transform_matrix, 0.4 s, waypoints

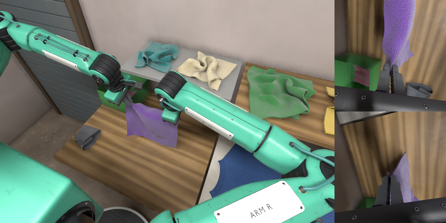R 520 -184 285, 30 1 -95, -95 -2 -30, 4. L 519 29 283, 29 -2 -96, -95 7 -29, 4. Base. Camera 119 -328 808, 60 27 -75, 41 -91 -1
right matrix: 0.022 -0.952 0.304 0.520 -1.000 -0.020 0.011 -0.184 -0.004 -0.305 -0.952 0.285; gripper: 0.004
left matrix: -0.073 -0.953 0.294 0.519 -0.997 0.070 -0.021 0.029 -0.001 -0.294 -0.956 0.283; gripper: 0.004
base: 0.000 0.000 0.000

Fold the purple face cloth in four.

right matrix: -0.002 -0.950 0.314 0.531 -1.000 0.000 -0.007 -0.177 0.007 -0.314 -0.950 0.294; gripper: 0.000
left matrix: -0.001 -0.950 0.313 0.524 -1.000 0.000 -0.005 0.036 0.005 -0.313 -0.950 0.294; gripper: 0.000
